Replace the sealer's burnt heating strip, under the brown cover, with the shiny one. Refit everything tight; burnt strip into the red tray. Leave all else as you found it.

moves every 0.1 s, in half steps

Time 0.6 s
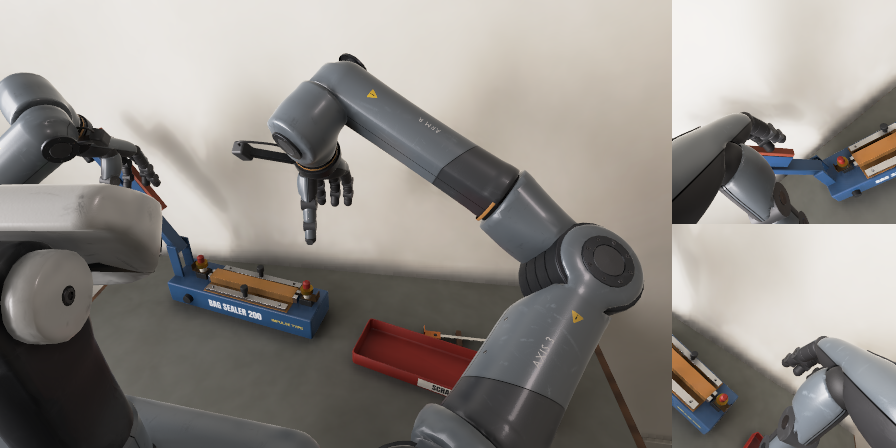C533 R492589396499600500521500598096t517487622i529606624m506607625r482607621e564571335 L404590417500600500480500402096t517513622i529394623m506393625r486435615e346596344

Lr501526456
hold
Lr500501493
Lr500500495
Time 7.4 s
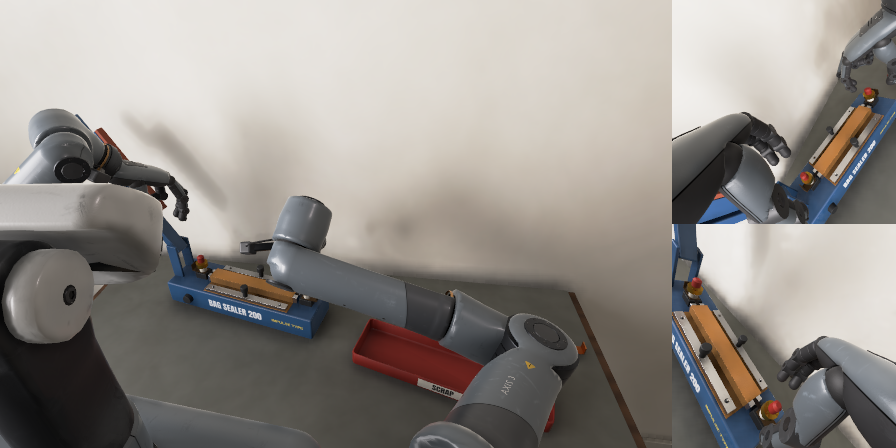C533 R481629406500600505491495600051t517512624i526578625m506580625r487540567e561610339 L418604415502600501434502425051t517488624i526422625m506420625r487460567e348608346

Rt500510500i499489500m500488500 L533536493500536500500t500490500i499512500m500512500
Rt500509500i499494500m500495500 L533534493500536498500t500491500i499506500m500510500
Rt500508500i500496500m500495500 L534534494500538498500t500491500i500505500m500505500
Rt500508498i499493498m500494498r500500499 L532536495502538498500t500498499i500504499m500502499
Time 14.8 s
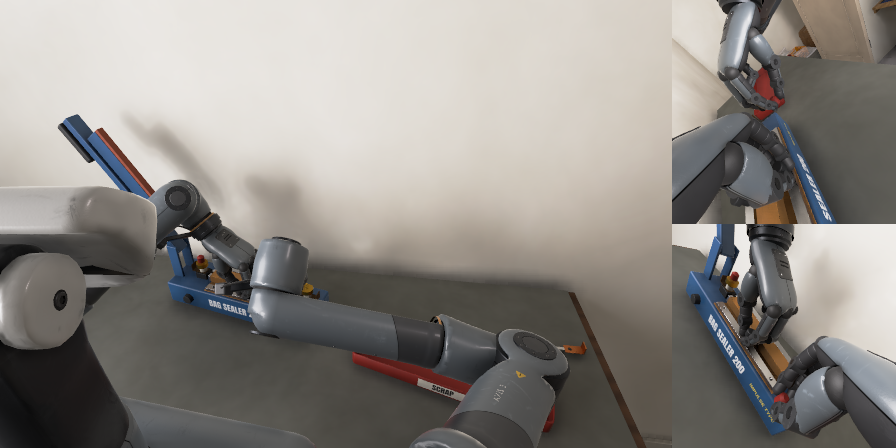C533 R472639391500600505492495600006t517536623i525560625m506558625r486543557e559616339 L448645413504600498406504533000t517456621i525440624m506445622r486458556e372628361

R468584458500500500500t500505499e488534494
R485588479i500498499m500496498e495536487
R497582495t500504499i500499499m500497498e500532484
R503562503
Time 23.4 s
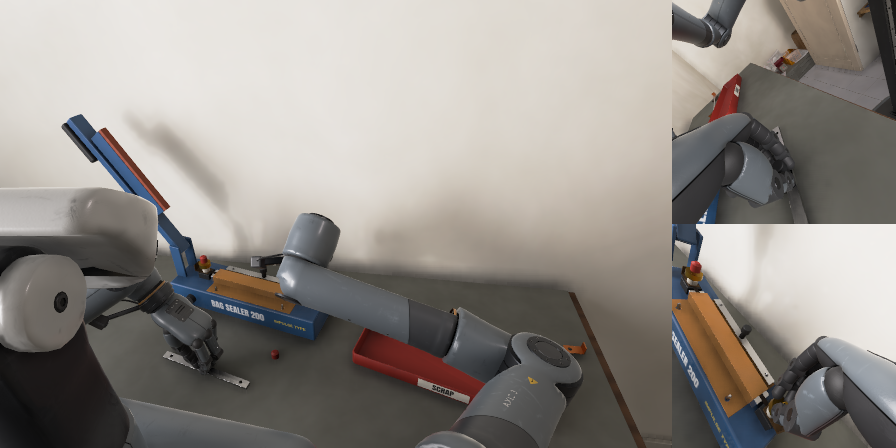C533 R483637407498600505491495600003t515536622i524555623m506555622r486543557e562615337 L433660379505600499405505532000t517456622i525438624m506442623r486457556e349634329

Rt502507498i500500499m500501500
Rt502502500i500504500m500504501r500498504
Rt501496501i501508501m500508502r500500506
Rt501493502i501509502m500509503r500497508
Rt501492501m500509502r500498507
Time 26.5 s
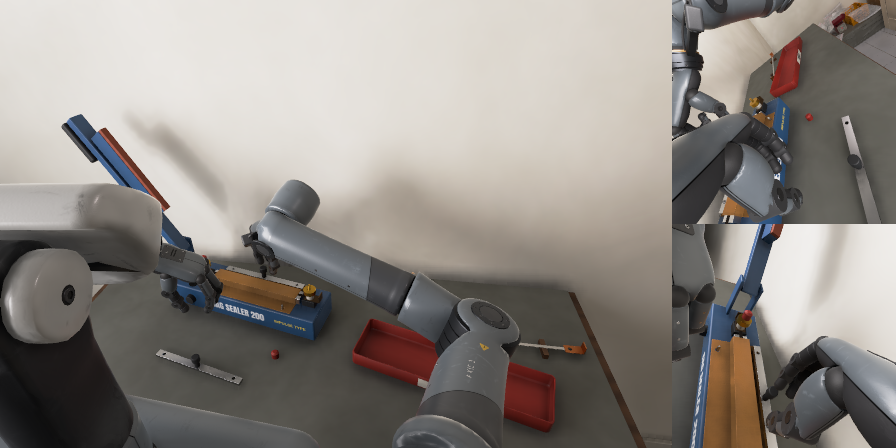C533 R460636424496600502443496582026t516525624i525567625m506568625r487540567e546611349 L429641400503600504401503487029t517476624i526431624m506431624r487460567e349627337

R474518520502482500500 L492482555504464501500
R489516507 L494482555504466501500
R500510500500498502500 L494480555504466501500
L492480555504464501500
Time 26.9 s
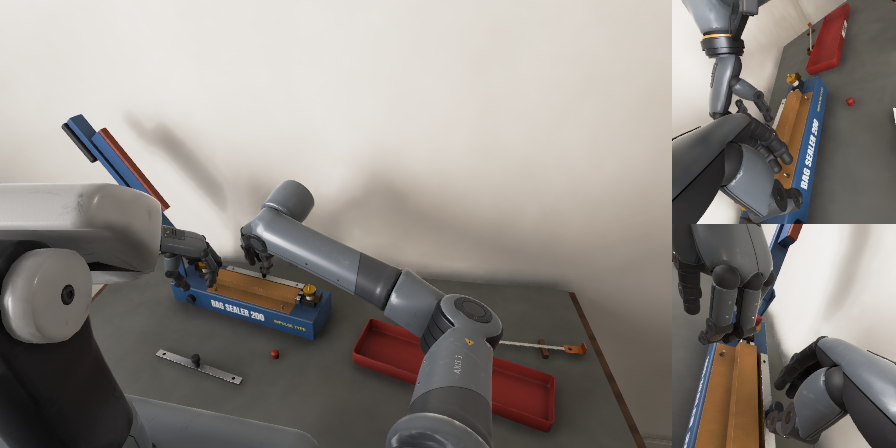C533 R457639427496600502436495577026t516525624i525567625m506568625r487540567e542611350 L427637413500600507408503462029t517476624i526431624m506431624r487460567e350624341

R500500500 L492480555504464501500
L492480557504466501500
L492480555504466501500
L493484549504468501500
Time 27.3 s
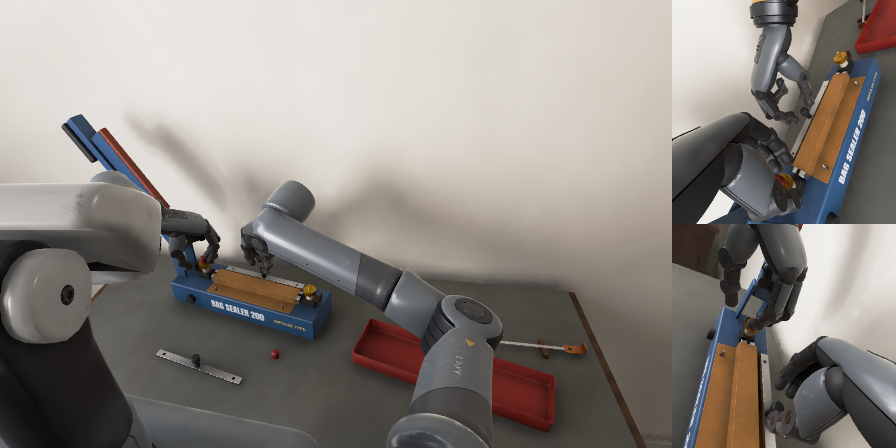C533 R457639427495600502436495577026t516525624i525567625m506568625r487540567e542611350 L425632425497600509421503439029t517476624i526431624m506431624r487460567e352622346

L496488536502476502500
L499492521502486500500
hold
L500500500
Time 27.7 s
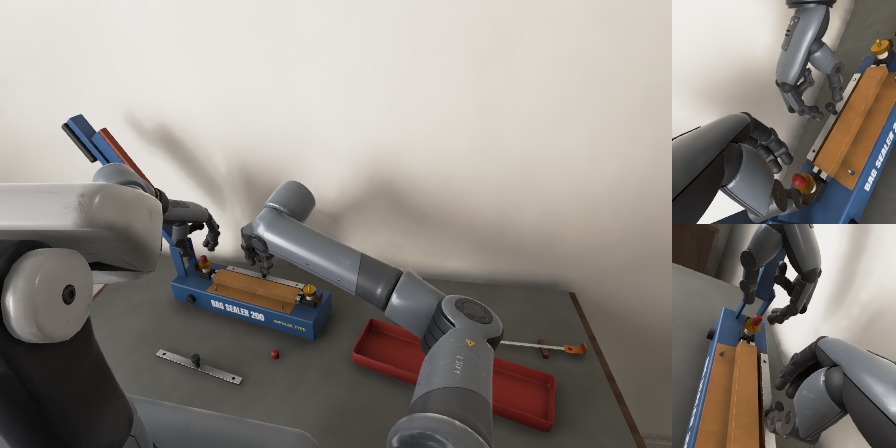C533 R457639427495600502436495577026t516525624i525567625m506568625r487540567e542611350 L424631430496599510429504430029t517476624i526431624m506431624r487460567e354621349

hold
hold
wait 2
R500498498 L499498496
R499498496 L499496494
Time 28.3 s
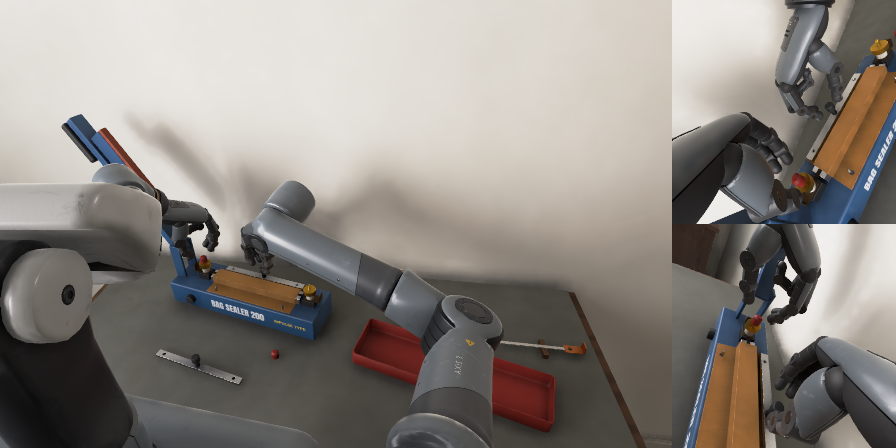C533 R457638427495600502436495577026t516525624i525567625m506568625r487540567e542611350 L424631430496599510429504430029t517476624i526431624m506431624r487460567e353621348

hold
hold
R500500500
hold
L500502498
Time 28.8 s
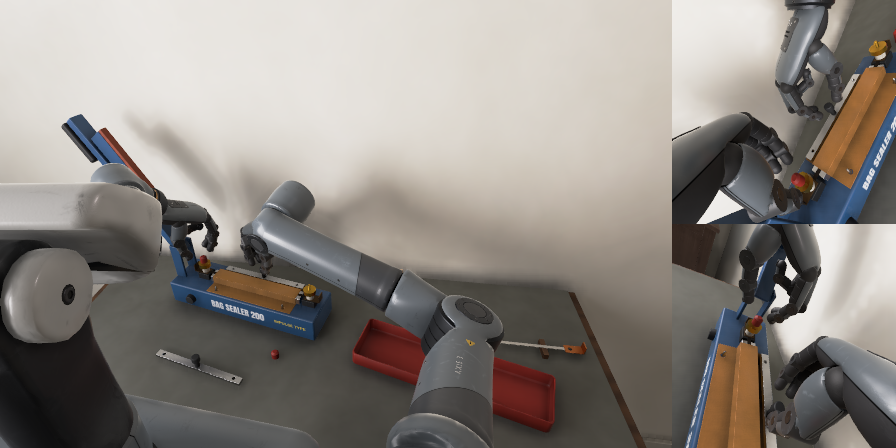C533 R457638426495600502436495577026t516525624i525567625m506568625r487540567e542611350 L424630429496599510429504430029t517476624i526431624m506431624r487460567e353621348

R503510497500502498500e506496499 L500512498
R509520496 L500522500498500500500
R509526496 L500530502
R504526499 L500528502
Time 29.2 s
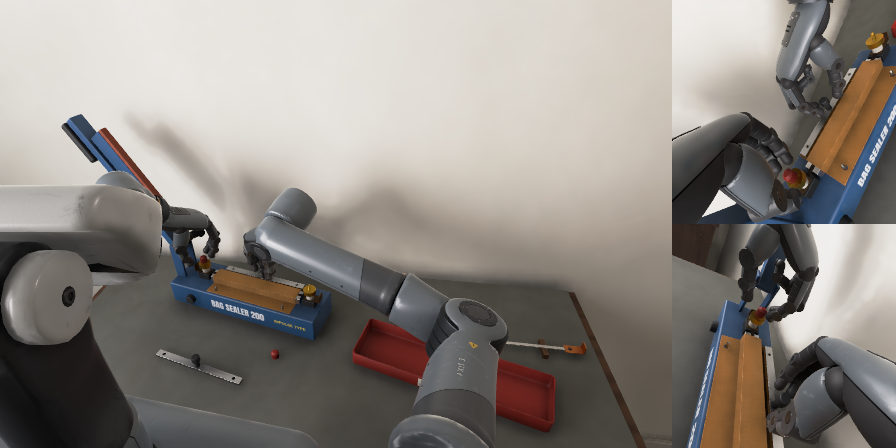C533 R458643426496600502437496578025t516526624i525567625m506568625r487540567e544612350 L424635429496600509429503430029t517476624i526431624m506431624r487460567e353622347

R500518500 L500518500
Rt501500500
L500500498
Rt501503500i500496500m500497500 Lt500497500i500502500m500503500
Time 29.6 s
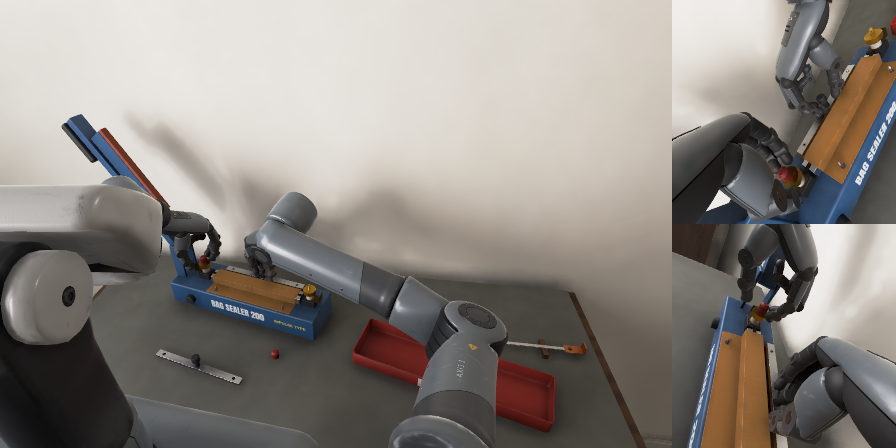C533 R458644426496600502437496578024t516527624i525567625m506568625r487540567e544613349 L424637429496600509429504430029t517476624i526431624m506431624r487460567e353623346

Rt501505500i499494500m500495500 Lt500491500i499508500m500505500
Rt501505500i499494500m500495500 Lt500495500i499510500
Rt501506500i499494500m500495500 Lt500495500i500505500m500505500
Rt501505500i499494500m500495500 Lt500496500i500501500m500502500
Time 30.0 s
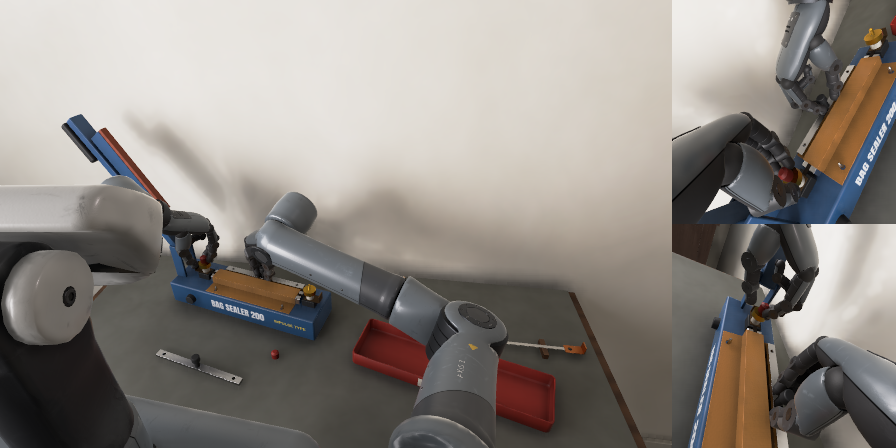C533 R458644426496600502437496578014t516531624i525560625m506562625r487540567e544613349 L424637429496599509429504430016t517469624i525437625m506436625r487460567e353623346

Rt501506500i499493500m500495500 Lt500492497i500504498m500504498r500500499
Rt501506499i500498499m500494499 Lt502481493i499510496m500509496r500500497
Rt500507500m500494500 Lt503472487i499516494m500514493
Rt500506500m500494500 Lt503474487i499517494m500515493r500500497
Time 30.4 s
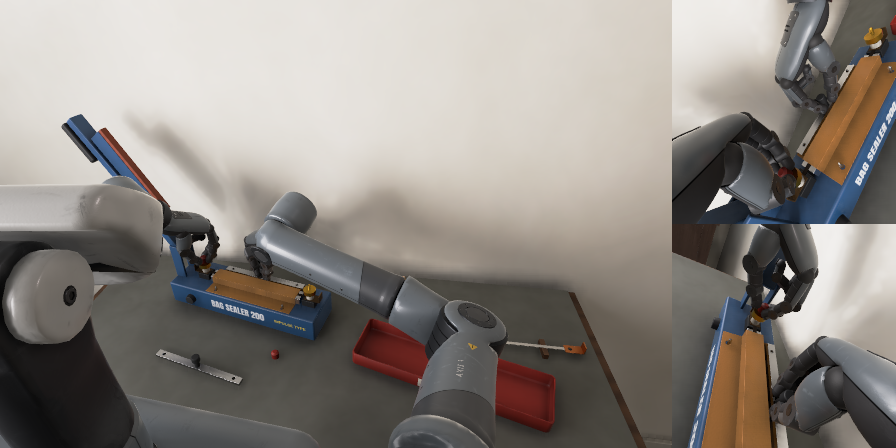C533 R458644426496600502437496578006t517535624i524558625m506557626r487540567e544613349 L424637429496600509429503430004t518459621i525439624m506438624r487460564e353623346

Rt500507499m500499499 Li499517494r500500497
Rt501508497i500496499m500495497 Lm500515493r500500497
Rt502521491i499489496m500489494r500500498 Lr500500497
Rt504532484i499483493m500482491r500500497 Lr500500497
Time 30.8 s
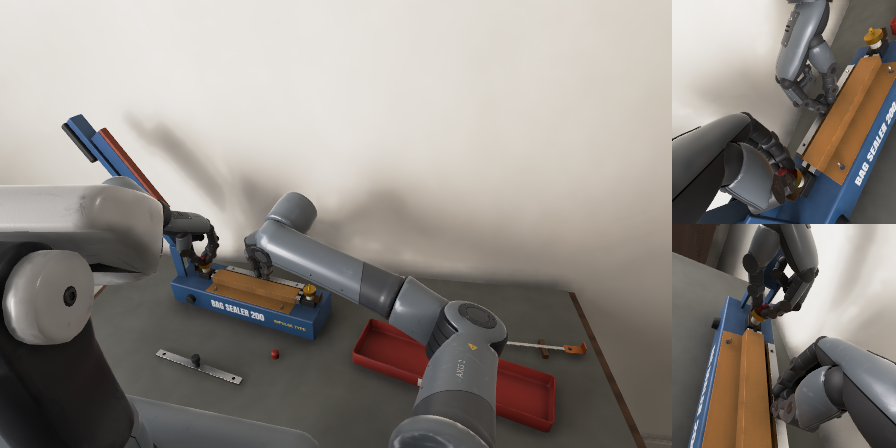C533 R458644426496600502437496578001t517539623i524557624m506556625r487540566e544613349 L424637429496600509429503430004t518459621i525440624m506439624r487460560e353623346

Rt505534482i499482492m500481490 Lt503479490i499515494m500513494
R500502500r500500497 Lt502481491r500499498
R500508500t504527487i499487495m500486492r500500497 Lt502482492i499514495m500512495r500499498
R500518500 L498496500t502484493i499513495m500511495
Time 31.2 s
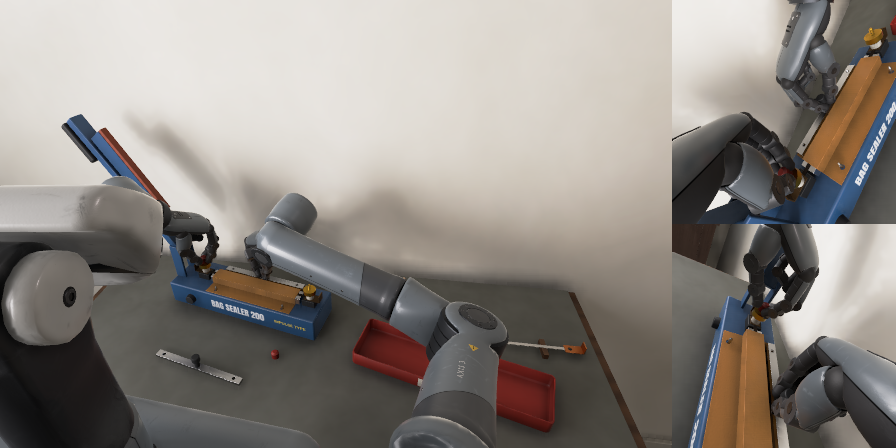C533 R458644426496600503437495577000t517540623i524556624m506555625r487540562e544613349 L424637429496600509429504430004t517459621i525440624m506438624r487459558e353623346

R500526500t504530485i499485494m500484491r500500497 L498490500r500499499
R500534500t505533483i499483493m500483491 L500480500t502485494i499512496m500511495
R500536500498500498500r500500497 L500472500t502486494r500498499
Rr500501497 L498470500i499511496m500510496
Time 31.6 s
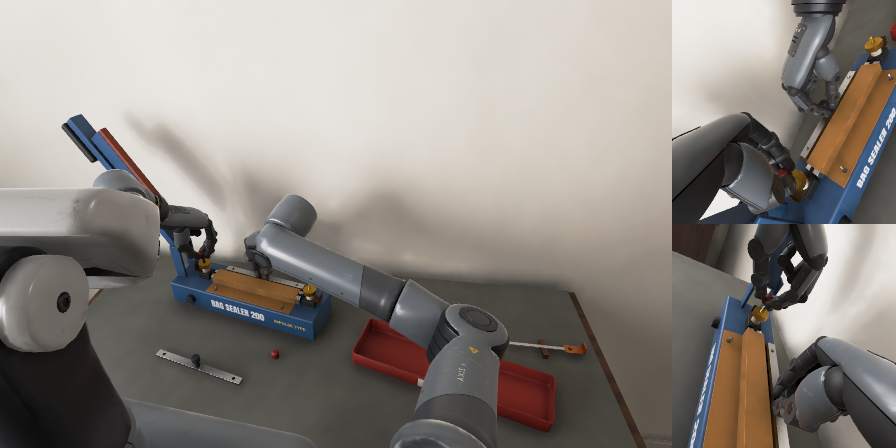C533 R458644426497600504437495577000t517540623i524556624m506556625r487540559e544613349 L424632428496599510429504430004t517460621i525441624m506439624r486457557e353622347

L499478506i499510496m500509496
L500484508
Rr500501499 L499492506
Lt502481492i499512496m500511495
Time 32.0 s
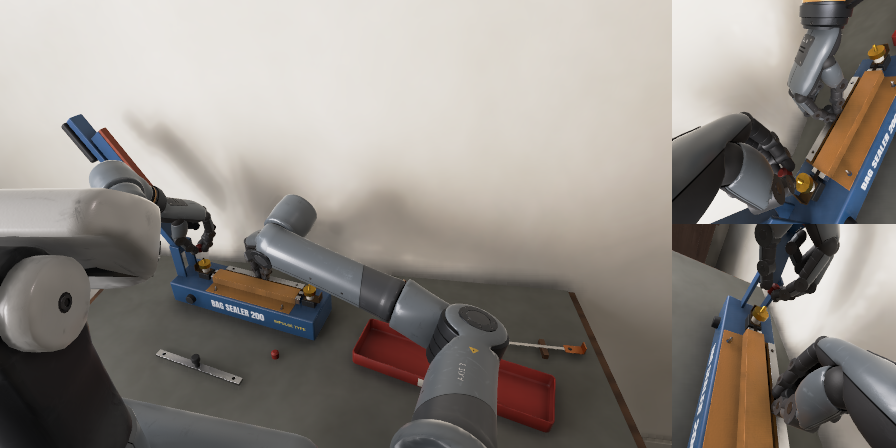C533 R458644426497600504437495577000t517540623i524556624m506556625r487542557e544613349 L424629429496599509429504430004t517461621i525441624m506439624r486457556e353620349

hold
hold
hold
hold
L500506510t503483493i499511496m500510496
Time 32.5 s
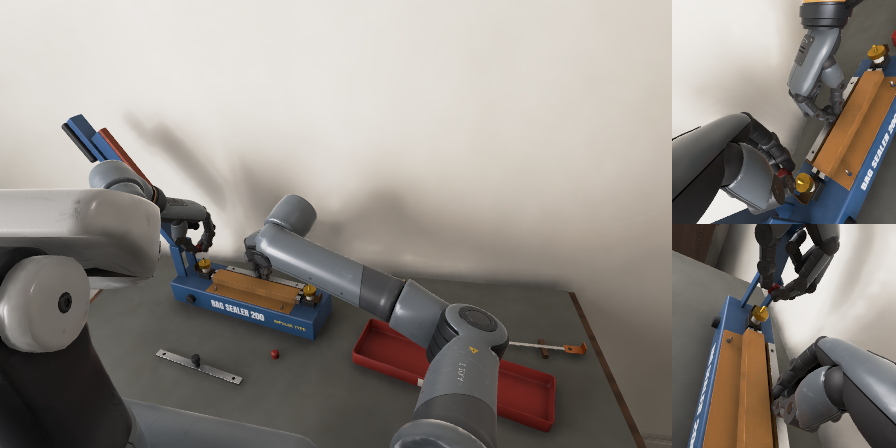C533 R458644426497600504437495577000t517540623i524556624m506556625r487542557e544613349 L424629429496599509429504430004t517461621i525441624m506439624r486457556e353620349

L499508513
Lt503484494i499510496
Lm500509496
Lt502485494
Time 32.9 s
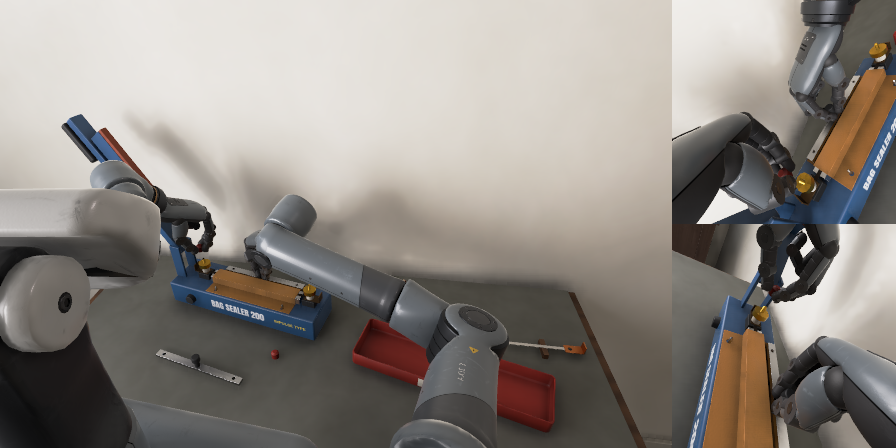C533 R458644426497600504437495577000t517540623i524556624m506556625r487542557e544613349 L424629429496599509429504430004t517461622i525441624m506440624r486457556e354620349

Lt502485494i499509497
L499506504t502487495i499508497m500507497
L495508495t501490497i500506498m500506498
L488512484t501492497m500505498
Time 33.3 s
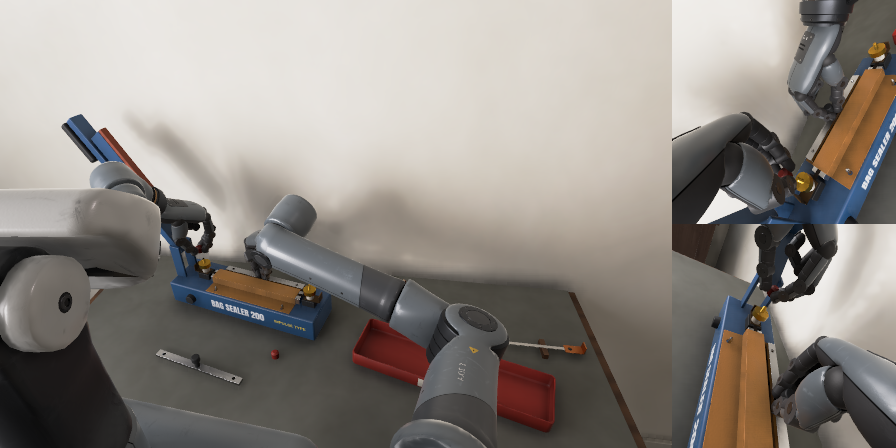C533 R458644426497600504437495577000t517540623i524556624m506556625r487542557e544613349 L423630429496599509429504430005t517462622i525441624m506439624r486457556e353620348

L480522466t501493498i500505499m500504499
L470530447t501494498i500504499
L462536433m500503499
L457542428500500498500
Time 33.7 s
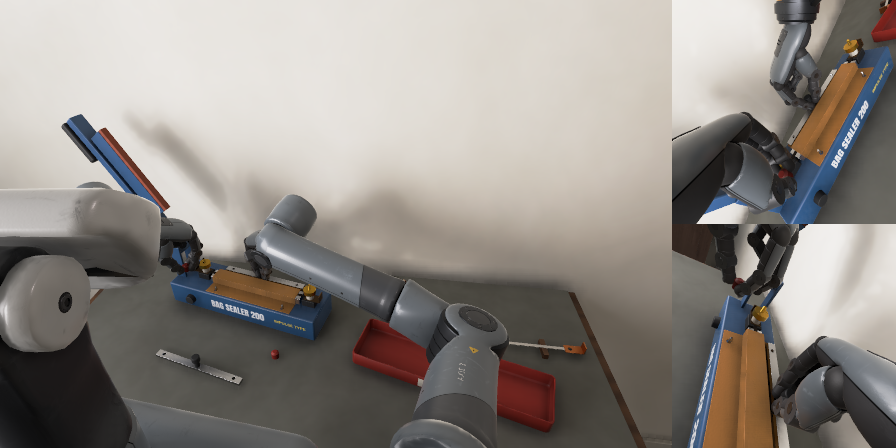C533 R458644426497600504437495577000t517540623i524556624m506556625r487542557e544613349 L418635417496599510429504430006t517462622i525441624m506439624r486457556e346623335

L454550432i500504499
L449558448t501494499
L447568485t501495499i500503499
L451576519
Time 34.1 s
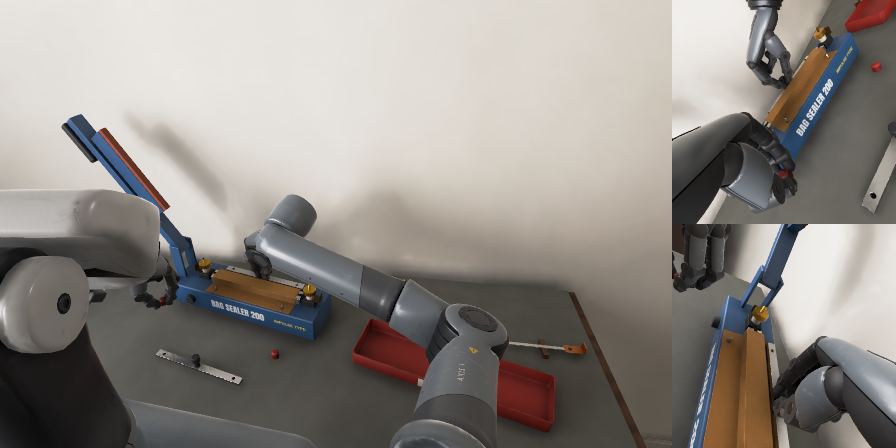C533 R458644426497600504437495577000t517540623i524556624m506556625r487542557e544614349 L408646405497599510429505430006t517463623i525441625m506439624r486457556e342629316

L465576528
L480568521
L490550512500500500500
L497532507
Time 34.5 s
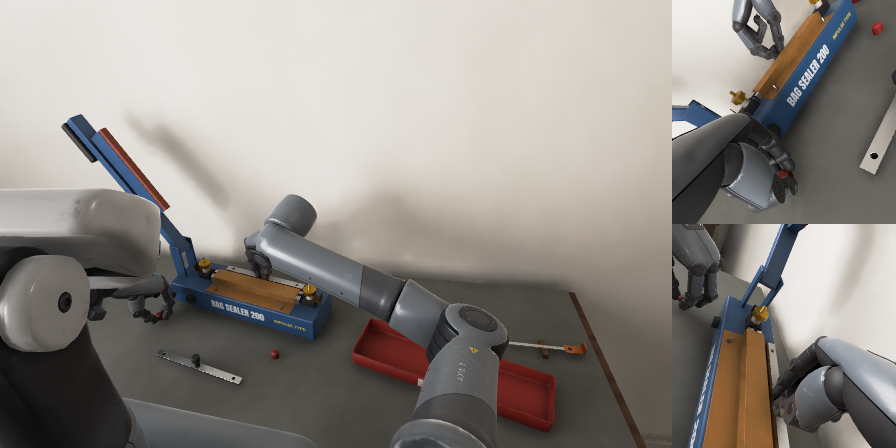C533 R458644426497600504437495577000t517540623i524556624m506556625r487542557e544613349 L402660409497599510429505430007t517463623i525441624m506439624r486457556e343632313

L501516504
hold
hold
Rt505531484i499485493r500501500 Lt501497499i500502499m500501499
Rt504528486i499486494m500484492 Lt500499500i500501500m500501500
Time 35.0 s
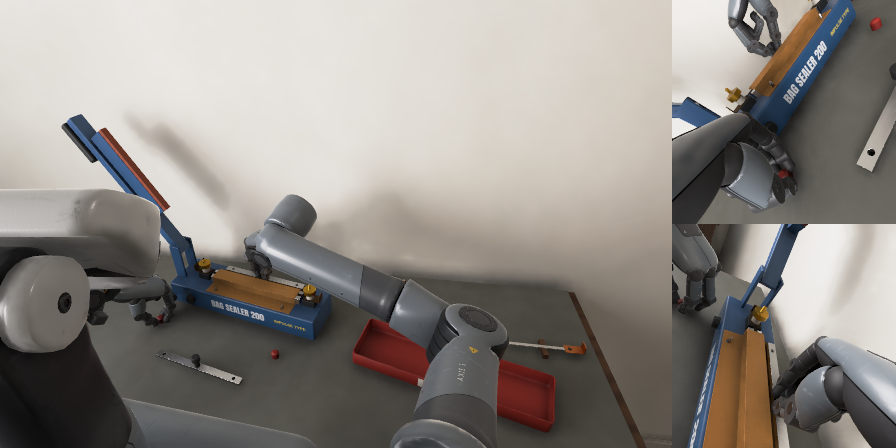C533 R458644426497600504437495577000t517540623i524556624m506556625r486542556e544613349 L402661409497599510429505430007t517463623i525441624m506439624r486457556e344633312

Rt504526487i499487494m500485492 Lt500501500i500499500m500499500
Rt503525489i499488495m500486493 L499506504t500502500i500499500m500499500
Rt503524489m500487493 Lt500503500i500498500m500498500
Rt503523490i499489496m500487494 Lt500504500i500497500m500498500
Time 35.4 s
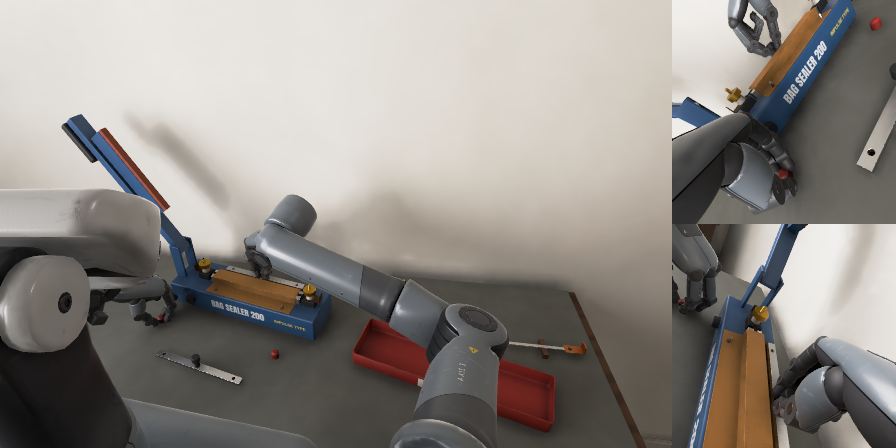C533 R458644426497600504437495577000t517540623i524556624m506556625r486543557e544613349 L402661409497599510429505430009t517464622i525439625m506437624r486457556e344633312

Lt500508501i501494500m500495500r500501502
Lt500510501i501493500m500495500r500502506
Rt503522491m500488494 Lt500511501m500497500r500503506
Lt500510501i500499500m500501500r500502507
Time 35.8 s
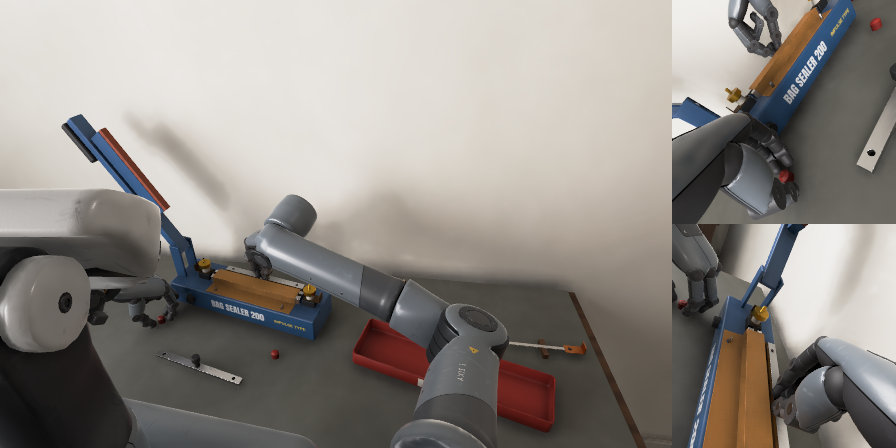C533 R458644426497600504437495577000t517540623i524556624m506556625r486543557e544613349 L402661409497599510429505430021t517470623i525432625m506432625r487459561e344633312

Ri499489496 L499504504t500509501m500501500r500501505
L499494504t500507502
L499478504t500500501i500503500m500503500r500500502
L499452506t500495500i500504500m500505500
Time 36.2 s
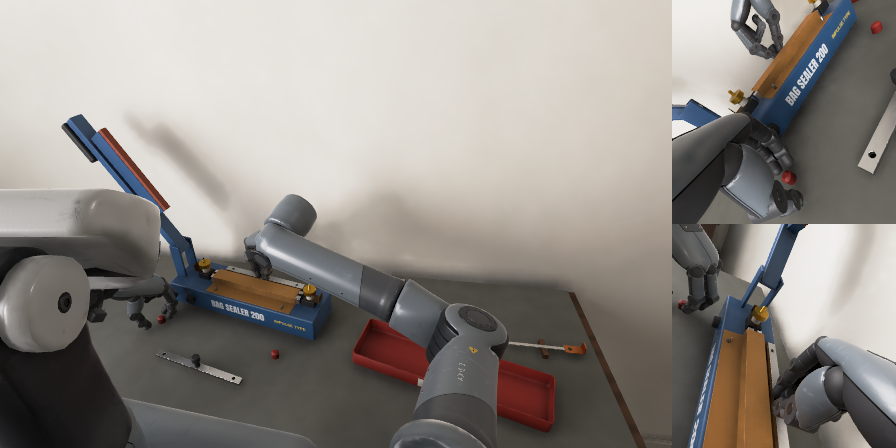C533 R458644426497600504437495577000t517540623i524556624m506556625r486543557e544613349 L402658409497599510429505430028t517478624i525434625m506434625r487460566e343632313

L499428506t500492499i500505500
L499410506t500493500i500505500m500505500
L504406507t500495500m500503500
L517408519t500496500
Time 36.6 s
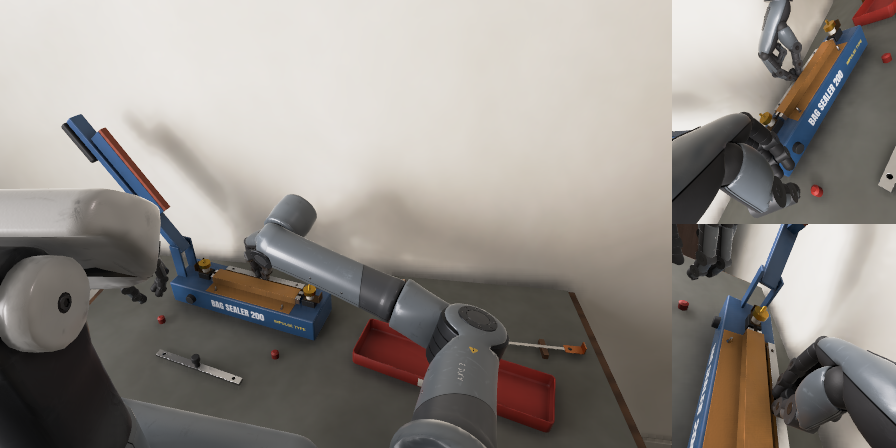C533 R458644426497600504437495577000t517540623i524556624m506556625r486543557e544613349 L403640409497599510429505430013t517469624i525439625m506440625r487460566e342626319

L531420536i500502499m500502499
L552452556t501490497i500505498m500505498r500500498
L567482571498500500500t500497499i500501500m500501500r500499500e526464588
L575498577t501492498i500503500m500503499r500500498e541482591
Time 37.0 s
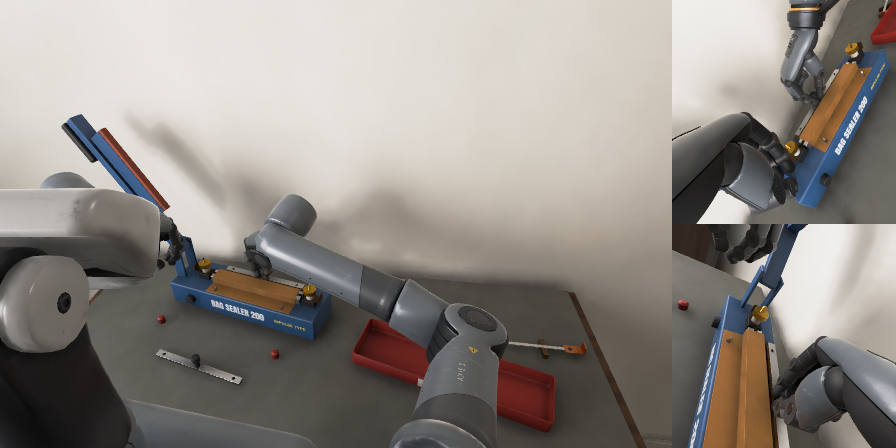C533 R458644426497600504437495577000t517540623i524556624m506556625r486543557e544613349 L413627419497600509429504430003t518462622i524443623m506444623r487460565e344617336

L572508574t501489496i500505499m500505498r500500497
L551534554t499504502i500498501m500497501r500500501
L530556534
L512554518
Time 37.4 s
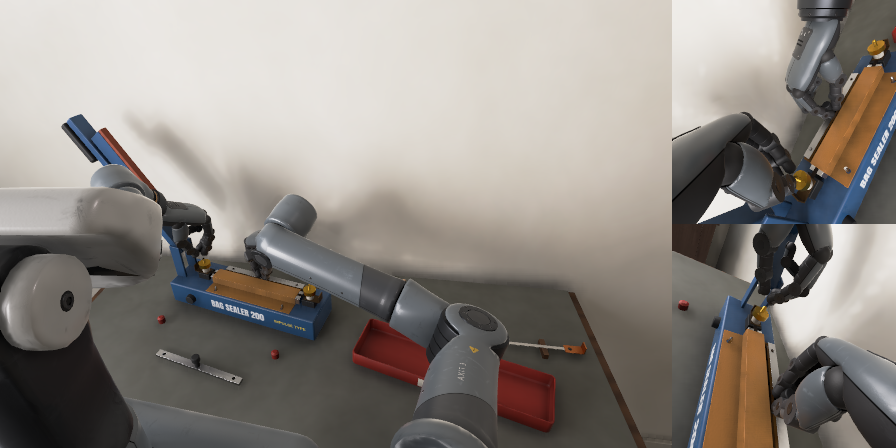C533 R458644426497600504437495577000t517540623i524556624m506556625r486543557e544613349 L424633430496600509429504430004t517462623i524442624m506442624r487460566e352618348

L504540507t500504501
L501528504
L499522504498500500500
L499524504i500499500
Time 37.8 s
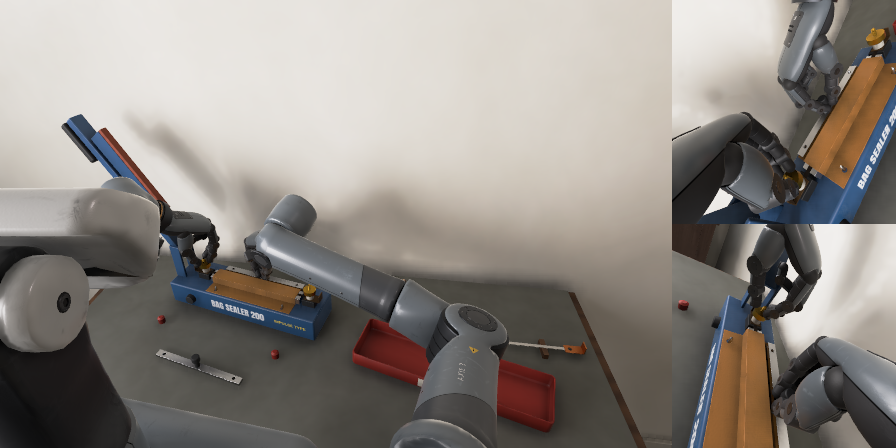C533 R458644426497600504437495577000t517540623i524556624m506556625r486543557e544613349 L425637430497599510429505430009t517466624i525441625m506440625r487459567e352620347

L499528504
L497528505
R498534502 Li500497501
R498528502
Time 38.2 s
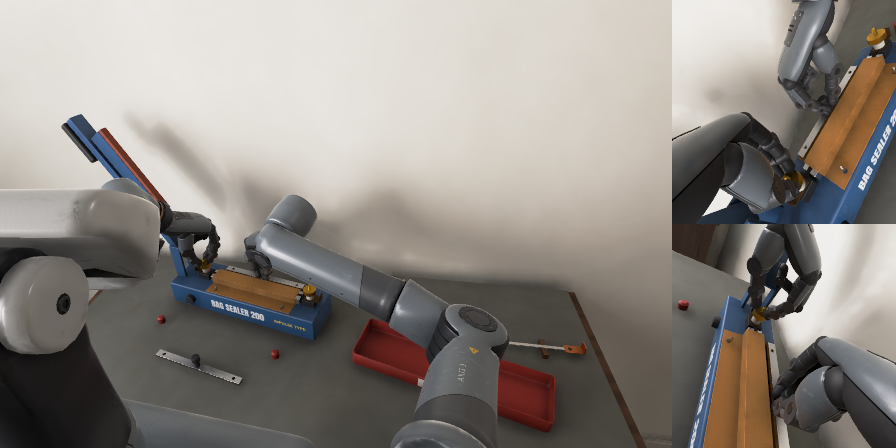C533 R458644426497600504437495577000t517540623i524556624m506556625r486543557e544613349 L425637430497599511429506430009t517466624i525442624m506440625r487459567e352621347

R498518502
R498508502 Lt500499499i500496501
R498496502 Li500496502
R498486502 Li500495502
